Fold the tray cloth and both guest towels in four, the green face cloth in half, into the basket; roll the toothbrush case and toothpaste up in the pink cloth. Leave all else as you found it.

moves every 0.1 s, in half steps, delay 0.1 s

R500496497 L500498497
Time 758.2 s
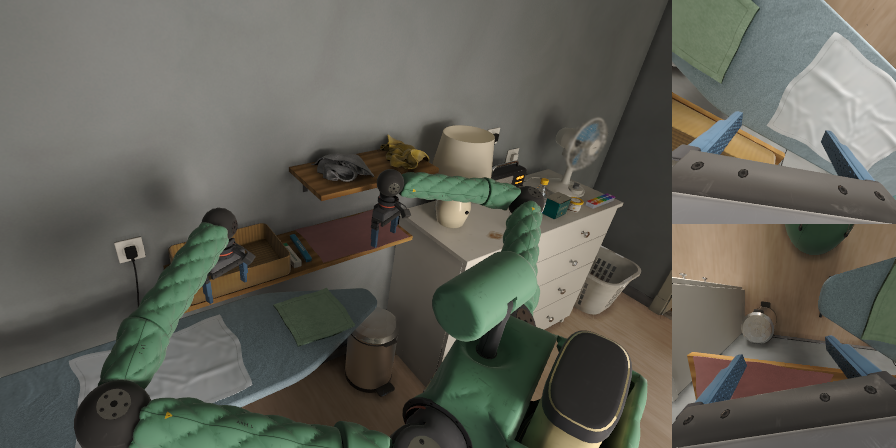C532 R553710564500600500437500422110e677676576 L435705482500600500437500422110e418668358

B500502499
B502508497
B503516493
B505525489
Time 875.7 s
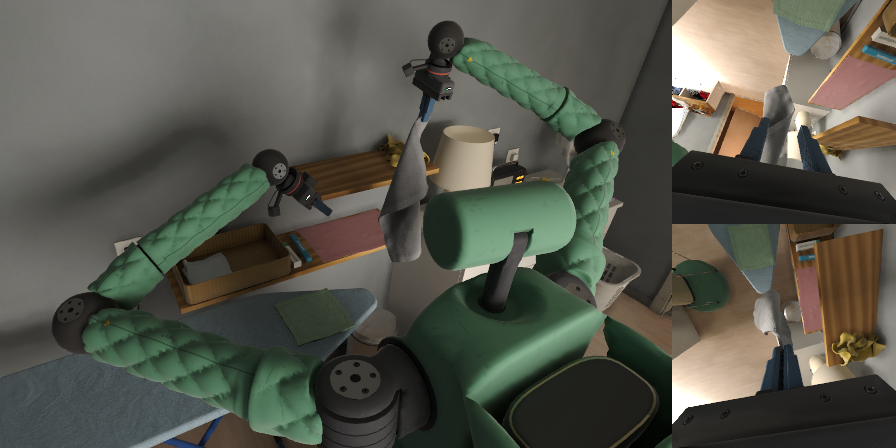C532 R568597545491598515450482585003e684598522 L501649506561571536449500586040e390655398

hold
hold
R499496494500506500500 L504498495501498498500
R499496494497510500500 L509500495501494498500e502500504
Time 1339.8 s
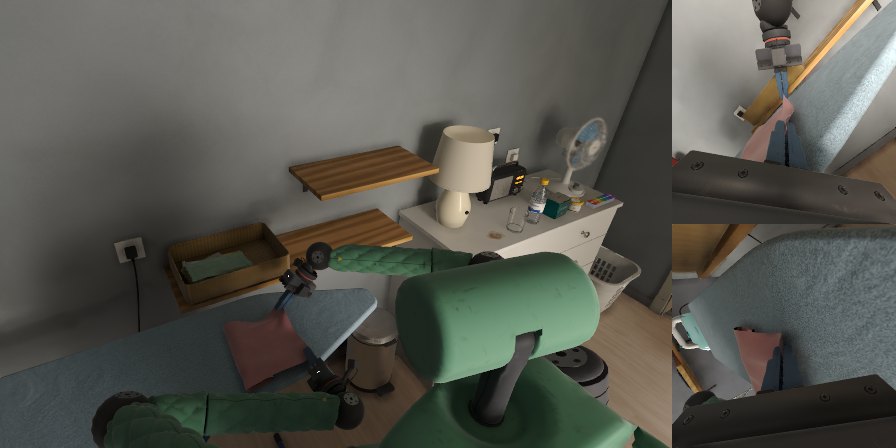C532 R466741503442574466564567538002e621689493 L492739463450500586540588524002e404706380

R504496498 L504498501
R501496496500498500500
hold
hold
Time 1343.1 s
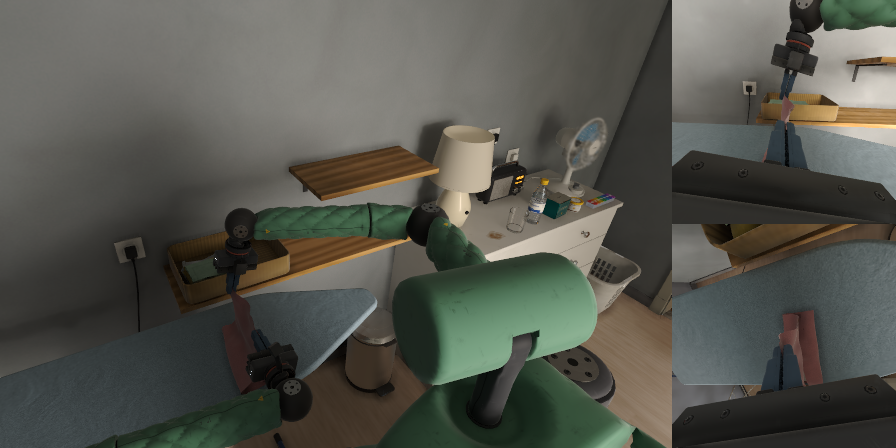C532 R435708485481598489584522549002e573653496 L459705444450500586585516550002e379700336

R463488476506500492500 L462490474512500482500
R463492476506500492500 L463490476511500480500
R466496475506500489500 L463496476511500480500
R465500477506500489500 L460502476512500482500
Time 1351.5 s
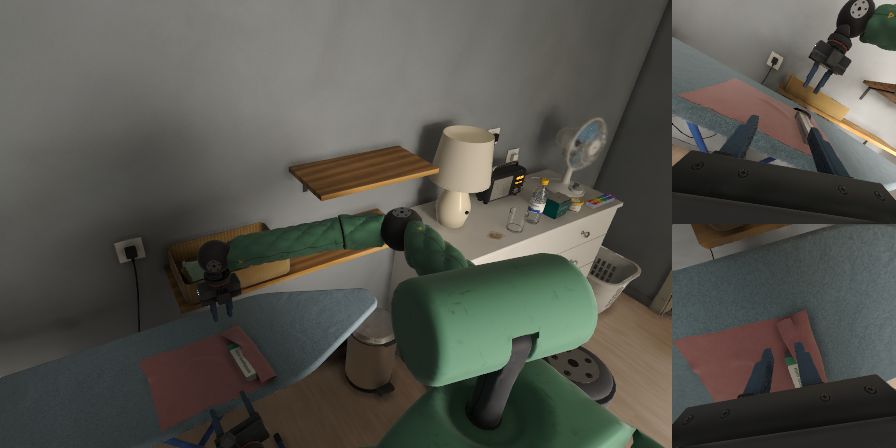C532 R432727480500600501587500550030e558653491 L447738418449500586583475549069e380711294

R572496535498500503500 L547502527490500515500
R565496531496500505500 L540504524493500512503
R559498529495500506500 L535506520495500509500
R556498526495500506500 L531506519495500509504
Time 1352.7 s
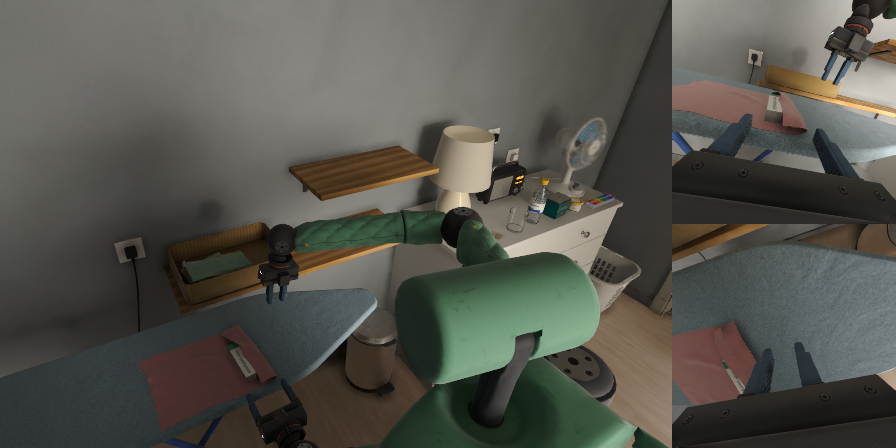C532 R466726497488599493586514550030e598656499 L467742431449500586586500551085e389726319

hold
hold
hold
hold
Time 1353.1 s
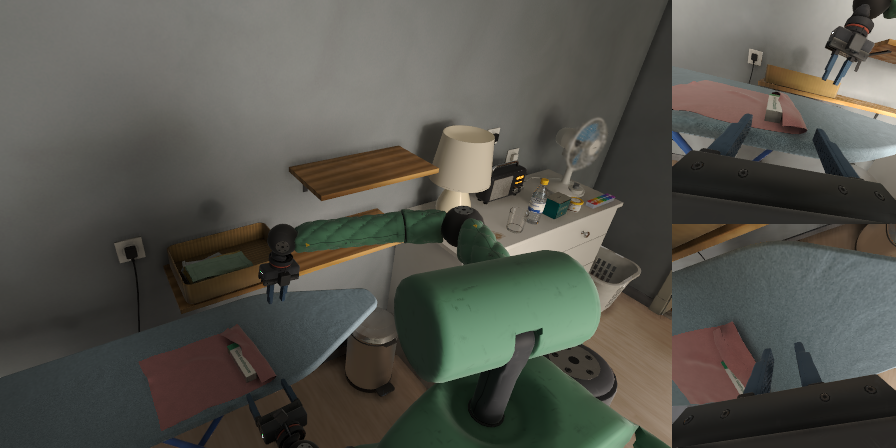C532 R466726497488599493586513550030e598655499 L467743432449500586586500551085e389725319

R501498498
hold
hold
R501496498
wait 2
R498498499
R492498497500500500503
R477502490501500498500
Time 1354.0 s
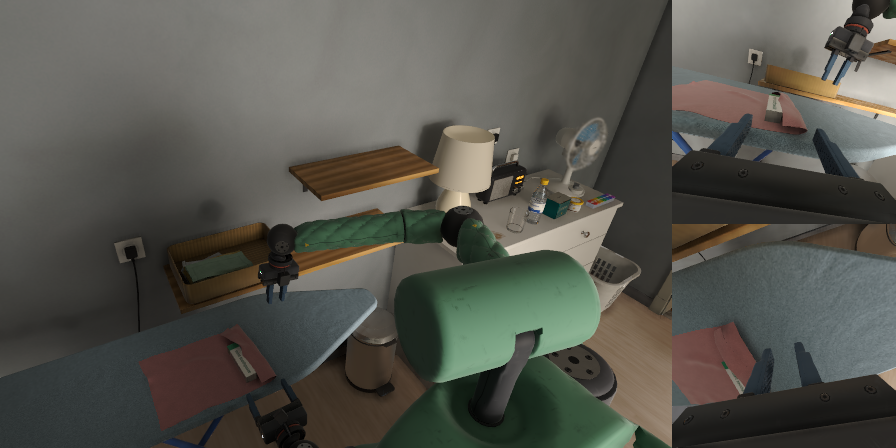C532 R465726497488599493586513550030e597655499 L467743431449500586586500551085e389725319

R462504483502500497506
R454506481502500497500
R449504480502500497503
R449504480504500495500
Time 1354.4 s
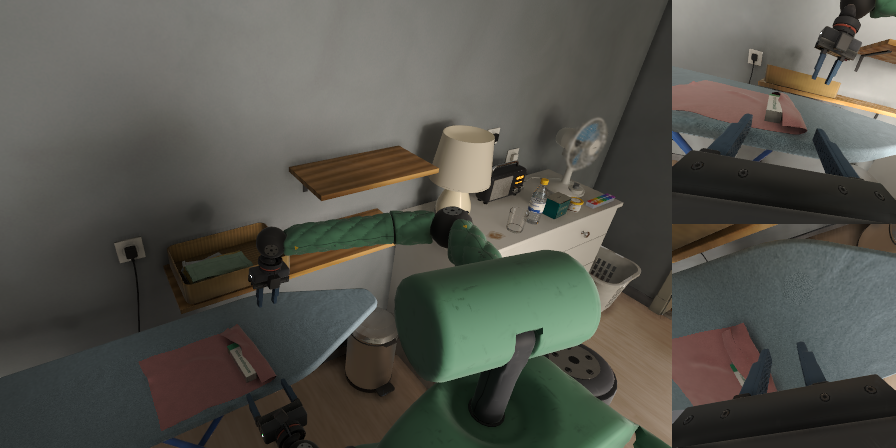C532 R458728495490599494586511550036e589656498 L467743432449500586586500551085e389725319

R449504480504500495503
R449506480502500497500
R451506481502500497500
R452508483504500495500
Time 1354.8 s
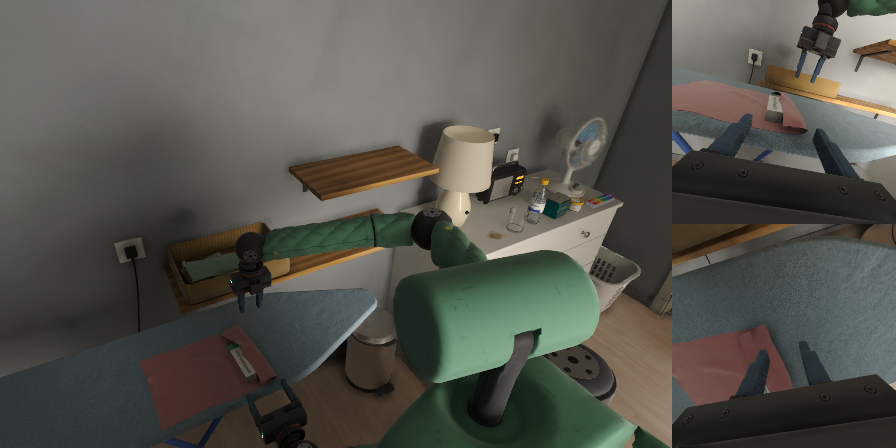C532 R446730491494600496586507550042e575656496 L467743431449500586586499551085e389725319

R455510482504500495500
R457512484502500497500
R458512485502500497500
R463514486502500497500
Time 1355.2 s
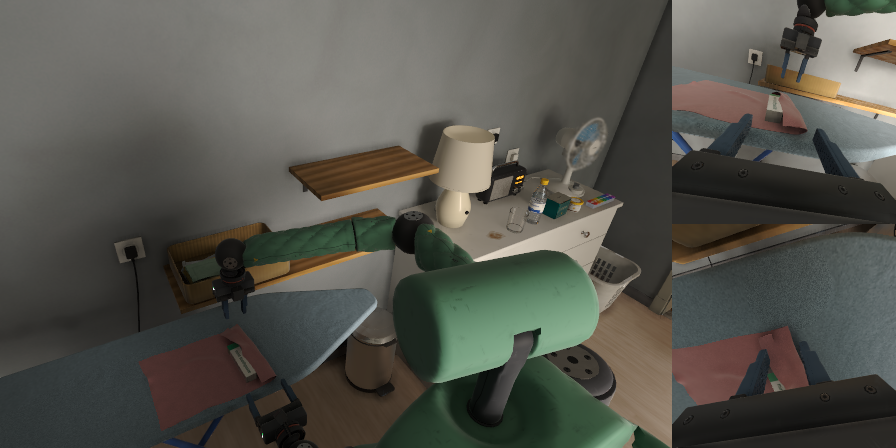C532 R436732487497600498586503550042e563657492 L467743431449500586586499551085e389725319

R467514487502500497500
R481516492
R494516495
R501510498
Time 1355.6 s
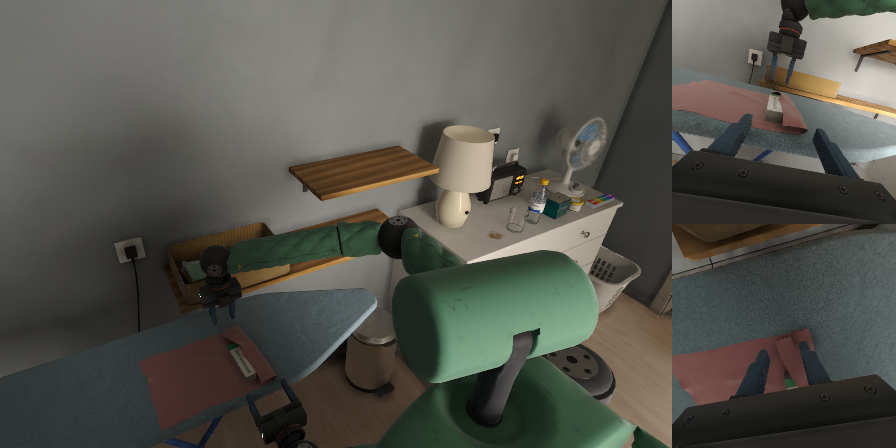C532 R428737485500600500586500550042e553660489 L467743431449500586586499551085e389725319

R503502500
R503498500
hold
hold
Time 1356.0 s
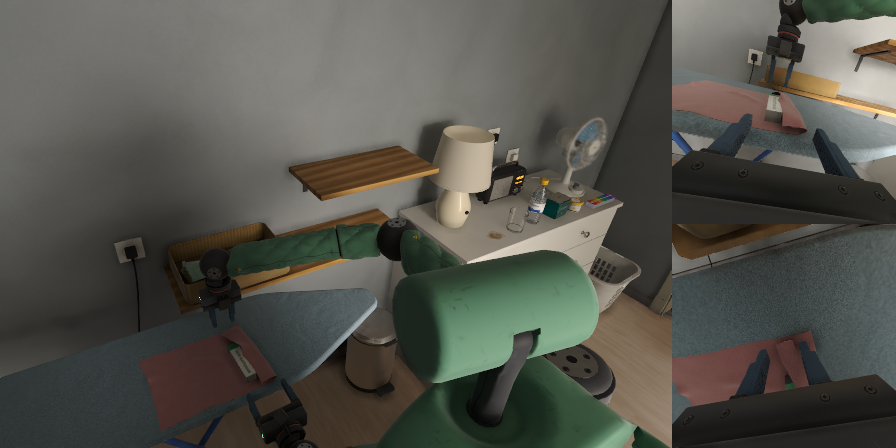C532 R428738485500600500586500550042e553660489 L467743431449500586586500551085e389725319

R502498497
R504504495
R507506495
R507506495501500498500
R505506497
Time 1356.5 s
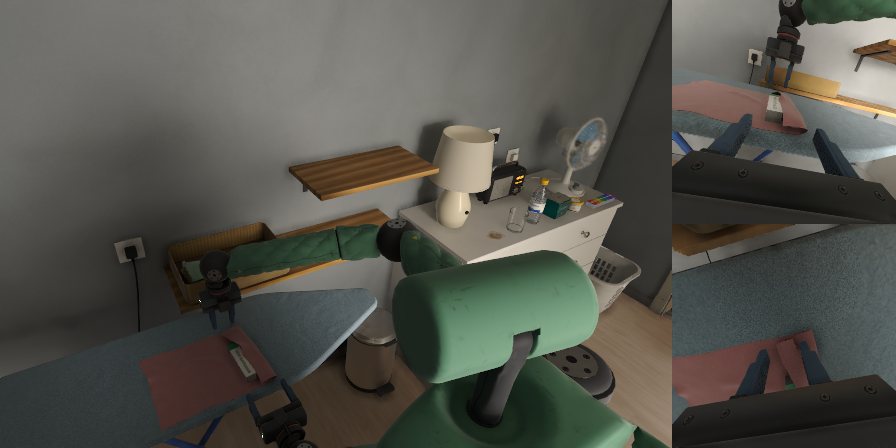C532 R428739484500600500586500550042e553661489 L467743431449500586586499551085e389725319

R502508497
R501508498
R503508500
R504508498
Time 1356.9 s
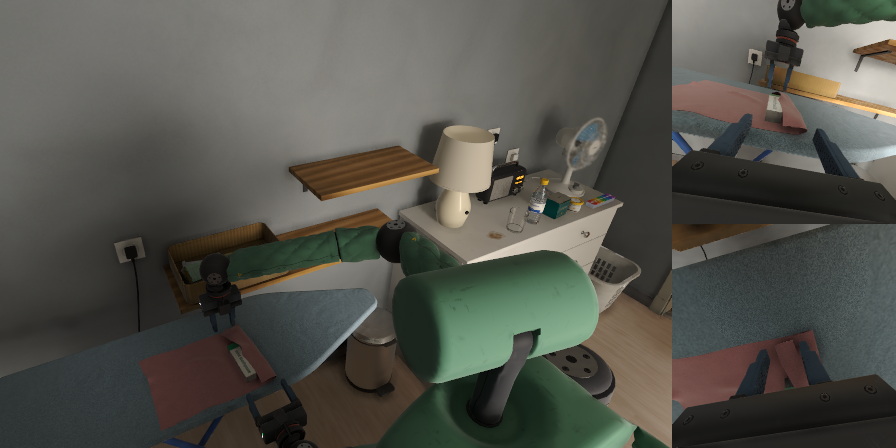C532 R428742484500600500586500550042e553662488 L467743431449500586586499551085e389725319

R504508498e485508493
R503508500
R503508500
R502508497
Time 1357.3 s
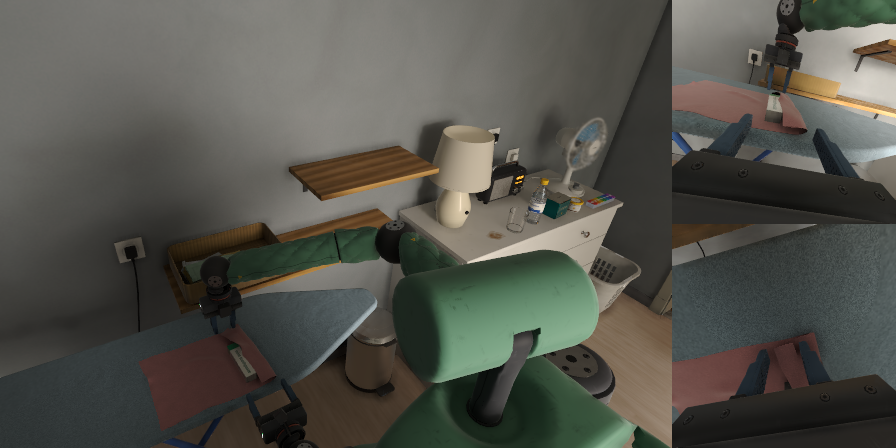C532 R428744484500600500586500550042e552662488 L467743431449500586586500551085e389725319

R501508498
R503506500
hold
R504498498
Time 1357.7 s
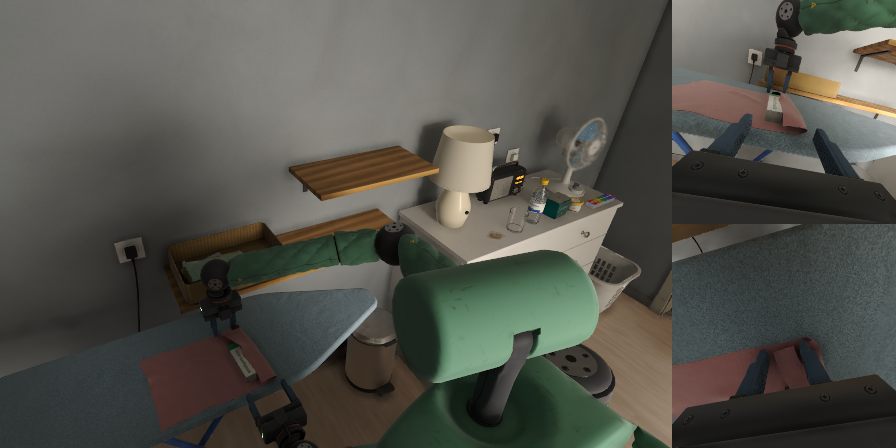C532 R428747484501600500586499550042e552664488 L467743431449500586586500551085e389725319

hold
hold
R498496499499500502494
R497498498499500502487
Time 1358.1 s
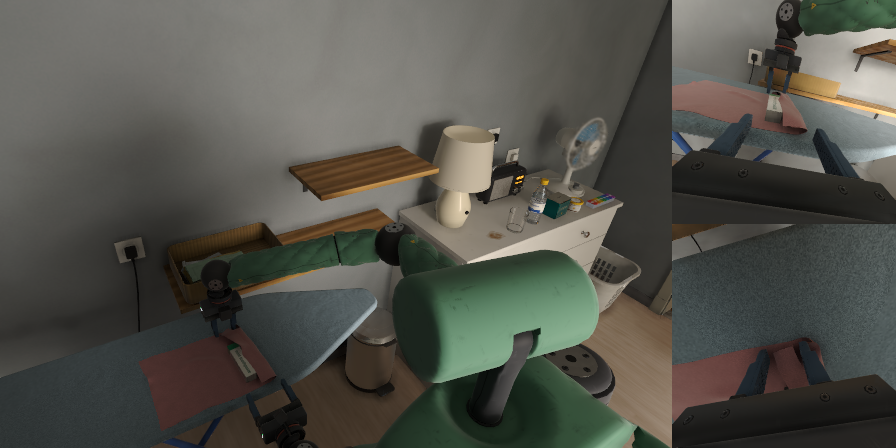C532 R429747483500600500586499550042e552664488 L467743431449500586586500551085e389725319

R498498496
R499496494502500501490
R498494493
R498492493500500500494
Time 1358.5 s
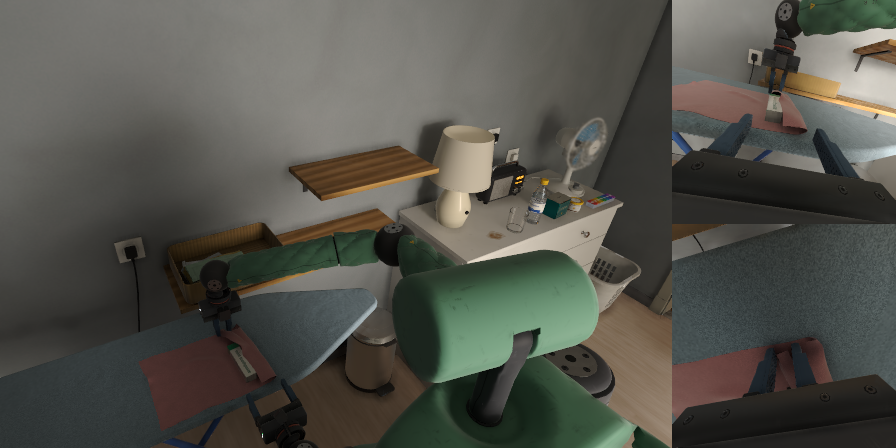C532 R427747483500600500586500550022e552664488 L467743431449500586586499551085e389725319

R498492493
R498494496
R500496497
hold
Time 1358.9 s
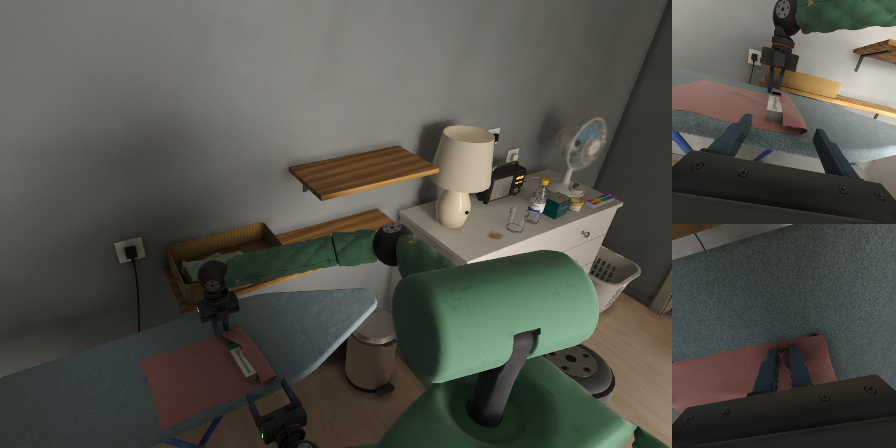C532 R426746482500600500586500551016e551664487 L467743431449500586586499551085e389725319

hold
R501496496500500500510
R497498490500500500512
R496500486
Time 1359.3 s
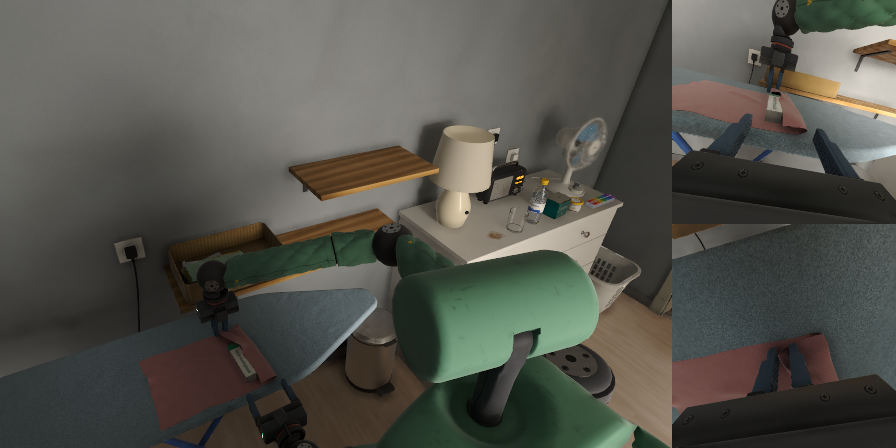C532 R426746481500600500586500551019e550664487 L467743431449500586586500551085e389725319

R497500485
R497498485
R497498485
R495498483
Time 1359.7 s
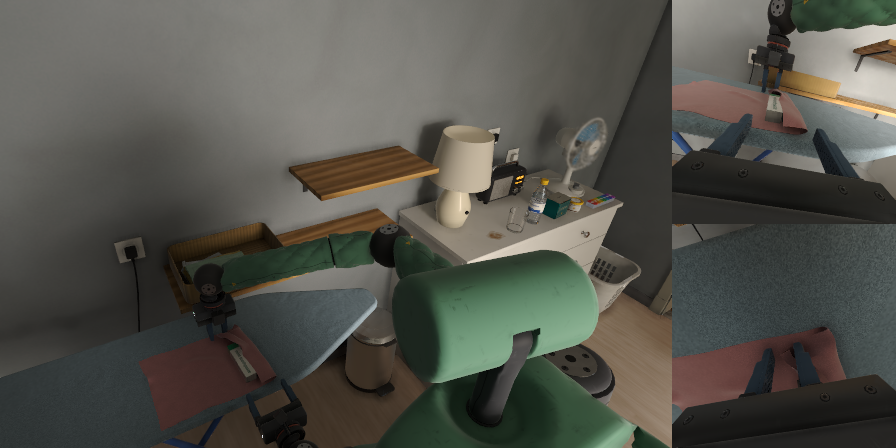C532 R424747478500600500586500550028e549664486 L467743431449500586586499551085e389725319

R496496486
hold
hold
hold
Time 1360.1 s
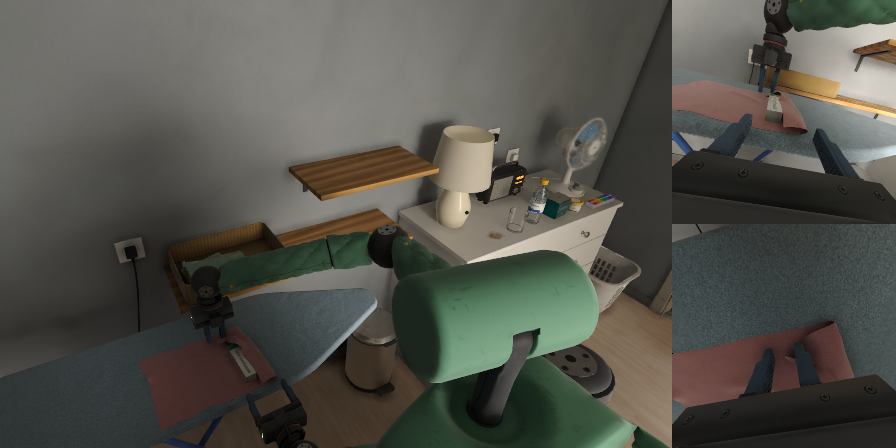C532 R423747476500600500586500551028e547664486 L467743431449500586586499551085e389725319

hold
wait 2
R501496498
R501494498
R500488500 L504500501
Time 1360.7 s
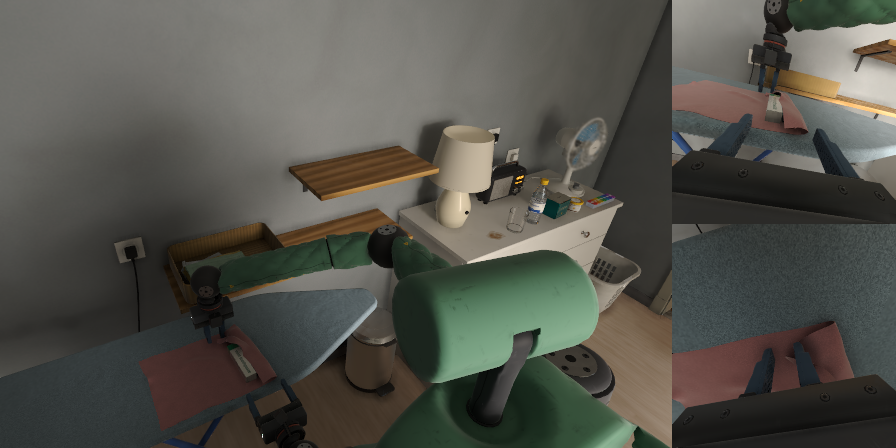C532 R423746476500600500586500551028e547664486 L467743431449500586586500551085e389725319

R497482500 L506500502499500502503
R496478502 L506500502
R496476502 L505500504
R500472500 L503502505
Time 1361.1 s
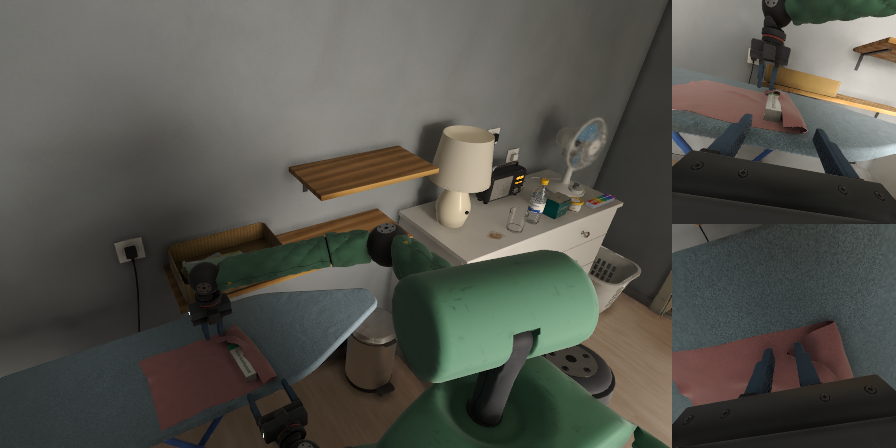C532 R422743476500600500586500551028e547663485 L467743432449500586586500551085e390726319

R504470498 L503502505
R508466499 L503502505
R511464496500500500497 L502500507
R519470492 L501500508
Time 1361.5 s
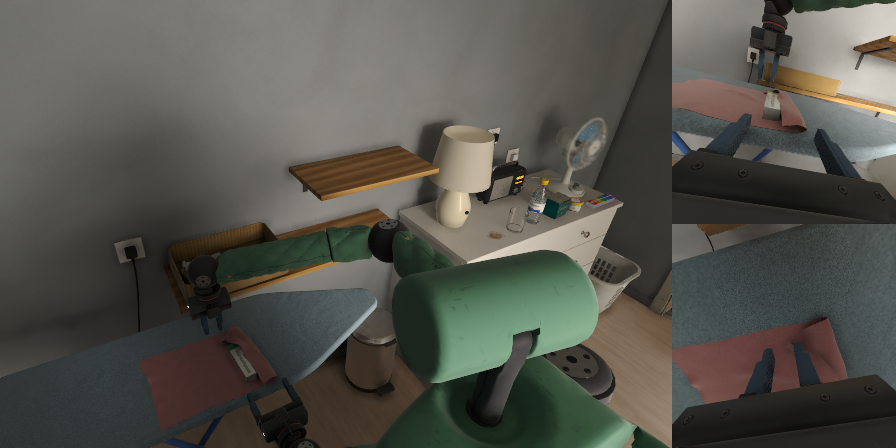C532 R423737476500600500586500550028e547660486 L467744433449500586586500551088e390726320

R530478488 L501500508
R541486484 L499500507
R546490481 L499498507
R550492479 L498498506
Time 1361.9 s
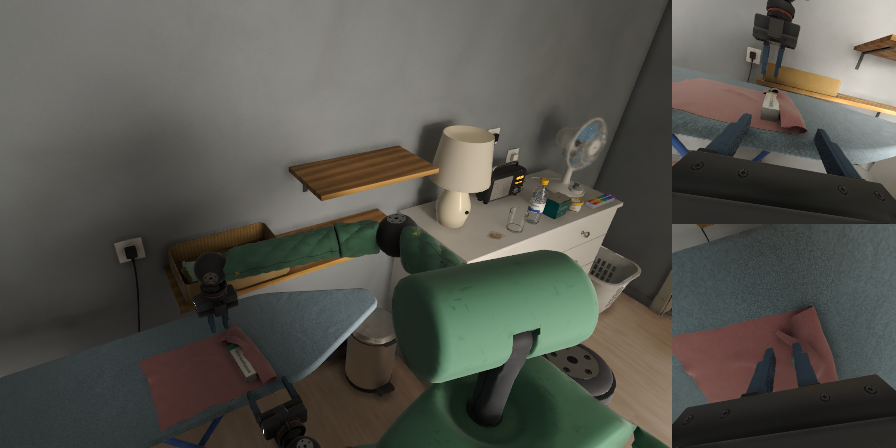C532 R429734474500600500586500551025e552657489 L466745435449500586586500551088e390726321

R552492480 L498498506
R550492479 L498498506
R549494480500500500497 L499498507
R549494480 L499498507
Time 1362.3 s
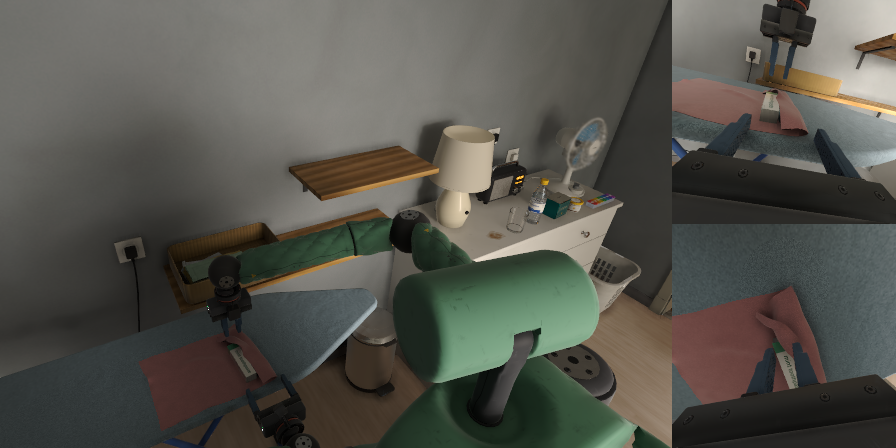C532 R439732469500600500586500551025e561656492 L466745437449500586586500551088e390726321

R550494479 L499496507
R546496481500500497500 L497496508
R543500481501500496500 L494498511
R538504484503500492500 L494498513
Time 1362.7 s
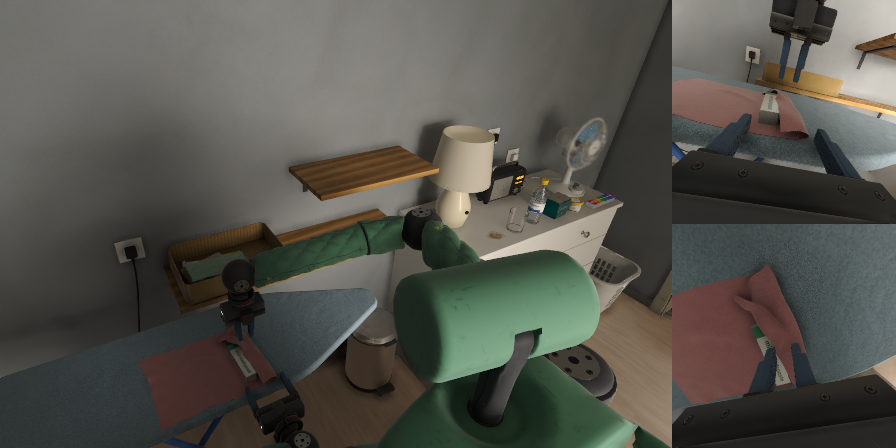C532 R450732465501600501586499550022e570655495 L464745439449500586586500551088e390725322

R535510485505500491500e496494499 L493496515
R531512486505500491500e496496499 L493496515
R529508490505500491500 L494498513
R521504493 L499498507
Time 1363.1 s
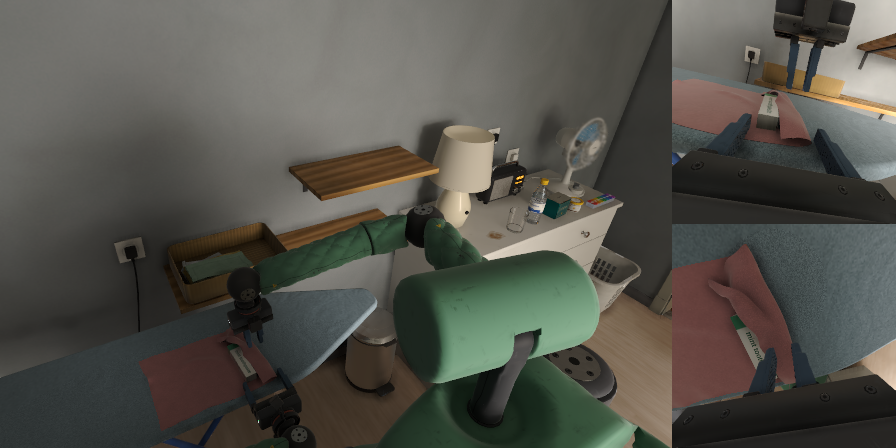C532 R457735462508600504586491550022e571653495 L462745443449500586586500551088e390725323

R511500496501500498500 L500496503
hold
L503498500
hold
hold
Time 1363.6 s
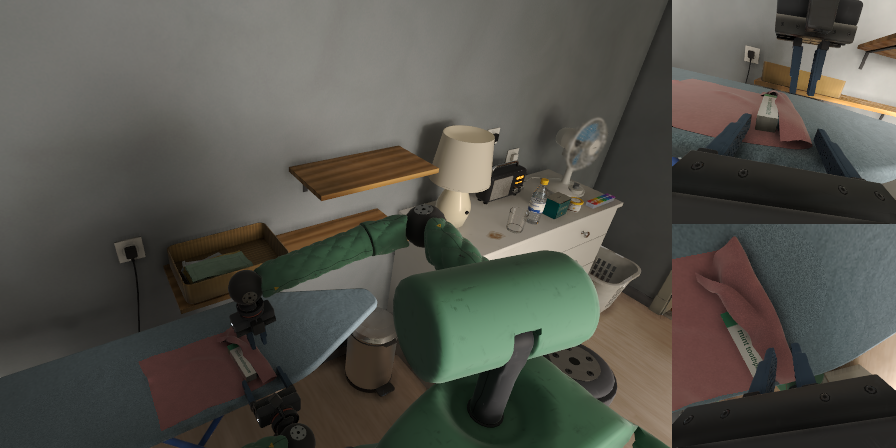C532 R458735462509599505586490550022e571653495 L462745443449500586586500551088e390725323

L502498501
L499496504e495490509
L497496510
L494498513
L492498517
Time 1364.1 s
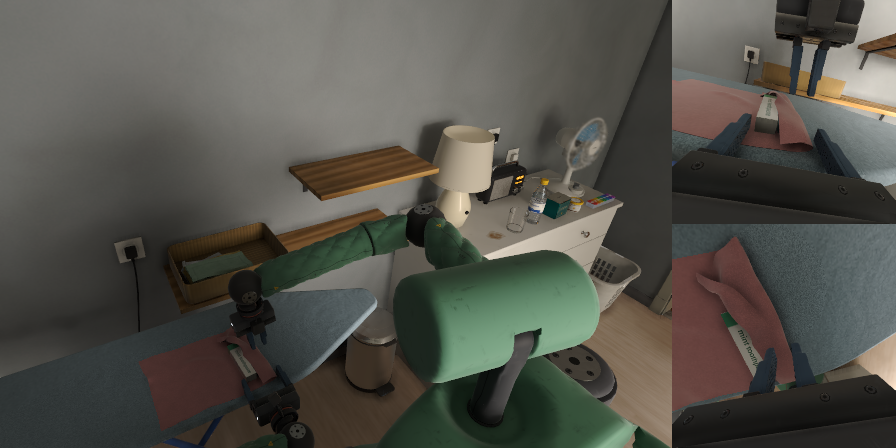C532 R458735462509599505586490550022e571653495 L461745444449500586586500551088e389723325

L491496518
L492496519
L492496519
L492496517
